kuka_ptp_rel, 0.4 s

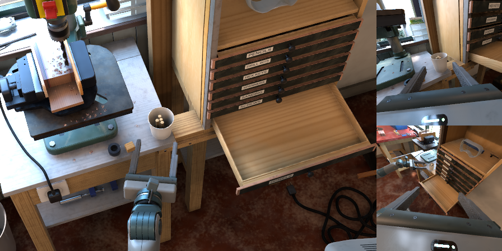R joints 2 75 40 132 -72 81 1, 446 -378 398, 57 52 -64, 68 -74 1, 128. L joints 10 15 -17 107 -155 33 -6, 712 124 61, 89 -41 -20, -42 -91 0, 86. Torso joints 690. Camera -92 366 1519, 49 -20 -85, -34 -94 2

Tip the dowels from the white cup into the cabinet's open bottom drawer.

R: PTP_REL {A1 0.04, A2 0.04, A3 0.09, A4 0.14, A5 0.04, A6 0.02, A7 0.16}
L: PTP_REL {A1 7.30, A2 -4.11, A3 -1.84, A4 -12.54, A5 1.40, A6 -3.96, A7 -3.17}
L: GRIP(80.4)
